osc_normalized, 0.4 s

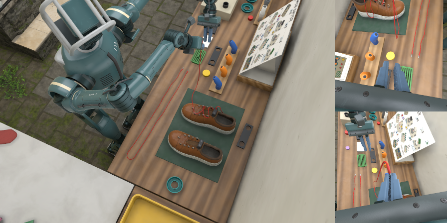R 455 227 405, 35 59 -73, 90 0 43, 2. L 424 436 204, 22 -54 -81, -97 0 -26, 13. Base. Camera 676 -530 1392, -20 38 -90, 90 43 -2

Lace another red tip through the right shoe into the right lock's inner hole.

[0.030, -0.029, -0.612, -0.055, 0.215, -0.027, 1.00, 0.037, -0.083, -0.033, 0.005, -0.015, 0.001, 0.76, 0.000, 0.000, 0.000]
